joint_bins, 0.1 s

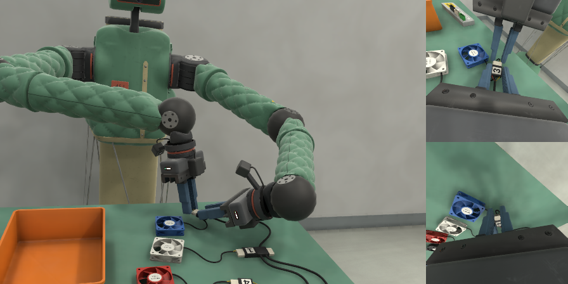R joints 92 14 -92 81 -92 73 -162, 885 149 33, 17 21 -96, -76 65 1, 15. L joints 80 30 -80 54 141 -105 81, 915 184 36, -58 -68 -45, -76 65 0, 23. Torso joints 532. Camera 1680 14 442, -93 20 -30, 18 98 10

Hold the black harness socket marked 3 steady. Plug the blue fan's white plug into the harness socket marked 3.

128 130 128 131 128 128 129 33 128 127 128 126 128 127 127 1 128
